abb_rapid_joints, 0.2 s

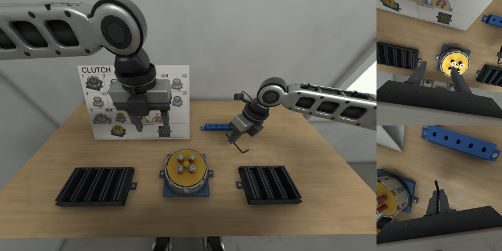R joints 79 54 -88 113 88 -75 27, 403 -167 926, 0 23 -97, 52 -83 -19, 4. L joints 107 35 -91 119 106 -91 84, 344 94 1061, 0 0 -100, 0 -100 0, 60. Torso joints 433. Base. Head 0 47. Camera 120 0 1306, 68 0 -73, 0 -100 0
T_ROB_R: MoveAbsJ [79.5,53.8,-88.5,112.9,88.3,-74.8,26.9], vmax, fine, tool0;
T_ROB_R: g_MoveTo 4.4;
T_ROB_L: MoveAbsJ [107.0,35.3,-91.4,119.0,106.3,-90.6,83.7], vmax, fine, tool0;
T_ROB_L: g_MoveTo 60.3;
Set_torso [433.2];
Set_base [0.0,0.0,0.0];
Set_head [0.1,47.0];

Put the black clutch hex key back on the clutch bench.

T_ROB_R: MoveAbsJ [81.5,51.3,-92.3,111.9,85.4,-77.1,12.0], vmax, fine, tool0;
T_ROB_R: g_MoveTo 0.4;
